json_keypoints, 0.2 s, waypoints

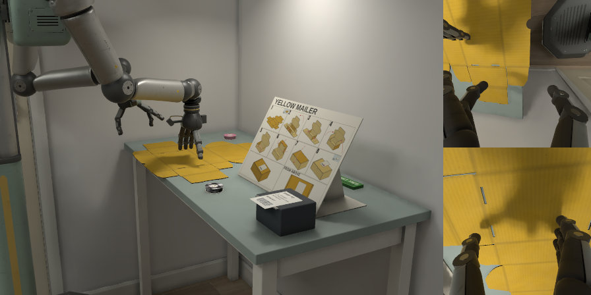R 546 -25 48, 1 0 -100, 7 100 0, 126, tips 0 -75 145, 23 74 147, 0 74 147, -23 74 147. L 389 152 122, 20 -1 -98, -96 17 -20, 105, tips 0 64 145, 23 -103 129, 0 -59 147, -23 -103 129. Base. Camera -198 -1561 526, 48 84 -27, 87 -49 0
{"right": {"points": [545.3, -25.3, 167.5, 540.7, -97.9, 47.4, 551.2, 47.8, 47.7], "thumb": [0.0, -75.4, 145.1], "index": [23.0, 73.7, 146.7], "middle": [0.0, 73.7, 146.7], "ring": [-23.0, 73.7, 146.7]}, "left": {"points": [365.0, 153.5, 239.9, 328.5, 163.3, 109.9, 449.4, 141.4, 134.7], "thumb": [0.0, 64.1, 145.3], "index": [23.0, -102.9, 128.6], "middle": [0.0, -59.0, 146.6], "ring": [-23.0, -102.9, 128.6]}, "base": [0.0, 0.0, 0.000]}

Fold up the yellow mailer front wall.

{"right": {"points": [544.8, -25.3, 167.8, 540.6, -97.8, 47.5, 551.0, 47.9, 48.1], "thumb": [0.0, -75.3, 145.1], "index": [23.0, 73.6, 146.8], "middle": [0.0, 73.6, 146.8], "ring": [-23.0, 73.6, 146.8]}, "left": {"points": [363.9, 148.1, 233.2, 330.6, 157.0, 103.9, 444.8, 137.3, 127.2], "thumb": [0.0, 61.1, 145.3], "index": [23.0, -103.4, 129.3], "middle": [0.0, -55.4, 146.6], "ring": [-23.0, -103.4, 129.3]}}
